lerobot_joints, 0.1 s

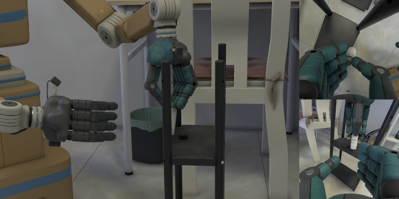R joints 35 -7 63 77 -60 -15, 615 153 445, 26 95 -17, 96 -23 18, 49, tips 0 -39 180, 43 36 183, 14 36 183, -14 36 183, -43 36 183. L joints 49 31 78 33 -102 79, 687 340 487, 15 -6 -99, -33 -94 1, 9, tips 0 18 179, 43 -16 183, 14 -16 183, -14 -16 183, -43 -16 183. Torso joints 160. Camera 1800 -537 862, -78 57 -25, 59 81 -3
{"right_j1.pos": 35.4, "right_j2.pos": -6.7, "right_j3.pos": 62.7, "right_j4.pos": 77.4, "right_j5.pos": -60.4, "right_j6.pos": -15.4, "right_grip.pos": 31, "right_thumb_x.pos": 0.0, "right_thumb_y.pos": -38.9, "right_thumb_z.pos": 180.2, "right_index_x.pos": 42.7, "right_index_y.pos": 36.0, "right_index_z.pos": 183.2, "right_middle_x.pos": 14.2, "right_middle_y.pos": 36.0, "right_middle_z.pos": 183.2, "right_ring_x.pos": -14.2, "right_ring_y.pos": 36.0, "right_ring_z.pos": 183.2, "right_little_x.pos": -42.7, "right_little_y.pos": 36.0, "right_little_z.pos": 183.2, "left_j1.pos": 48.6, "left_j2.pos": 31.2, "left_j3.pos": 77.8, "left_j4.pos": 32.7, "left_j5.pos": -101.5, "left_j6.pos": 79.2, "left_grip.pos": 6, "left_thumb_x.pos": 0.0, "left_thumb_y.pos": 18.4, "left_thumb_z.pos": 179.0, "left_index_x.pos": 42.7, "left_index_y.pos": -16.0, "left_index_z.pos": 183.1, "left_middle_x.pos": 14.2, "left_middle_y.pos": -16.0, "left_middle_z.pos": 183.1, "left_ring_x.pos": -14.2, "left_ring_y.pos": -16.1, "left_ring_z.pos": 183.2, "left_little_x.pos": -42.7, "left_little_y.pos": -16.0, "left_little_z.pos": 183.1, "t1.pos": 160.0}

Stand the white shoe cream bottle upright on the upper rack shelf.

{"right_j1.pos": 35.5, "right_j2.pos": -6.5, "right_j3.pos": 62.4, "right_j4.pos": 78.1, "right_j5.pos": -60.6, "right_j6.pos": -15.8, "right_grip.pos": 32, "right_thumb_x.pos": 0.0, "right_thumb_y.pos": -39.3, "right_thumb_z.pos": 180.1, "right_index_x.pos": 42.7, "right_index_y.pos": 36.3, "right_index_z.pos": 183.1, "right_middle_x.pos": 14.2, "right_middle_y.pos": 36.3, "right_middle_z.pos": 183.1, "right_ring_x.pos": -14.2, "right_ring_y.pos": 36.3, "right_ring_z.pos": 183.1, "right_little_x.pos": -42.7, "right_little_y.pos": 36.3, "right_little_z.pos": 183.1, "left_j1.pos": 55.9, "left_j2.pos": 29.7, "left_j3.pos": 64.5, "left_j4.pos": 24.9, "left_j5.pos": -98.6, "left_j6.pos": 69.6, "left_grip.pos": 0, "left_thumb_x.pos": 0.0, "left_thumb_y.pos": -6.5, "left_thumb_z.pos": 167.5, "left_index_x.pos": 42.7, "left_index_y.pos": -4.8, "left_index_z.pos": 179.0, "left_middle_x.pos": 14.2, "left_middle_y.pos": -4.8, "left_middle_z.pos": 179.0, "left_ring_x.pos": -14.2, "left_ring_y.pos": -4.9, "left_ring_z.pos": 179.0, "left_little_x.pos": -42.7, "left_little_y.pos": -4.8, "left_little_z.pos": 178.9, "t1.pos": 160.0}
